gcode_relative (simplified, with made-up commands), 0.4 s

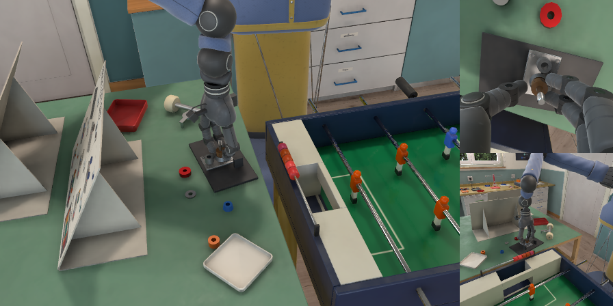R 754 -172 807, -3 -2 -100, -84 -54 3, 26, tips 0 -25 176, 15 23 178, -15 23 178. Base. Camera 1699 -80 1576, -77 -6 -64, -2 100 -6

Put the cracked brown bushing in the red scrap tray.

G91 G1 X0.0 Y-0.9 Z-1.4 A0.0 B0.0 C0.0 S27.5
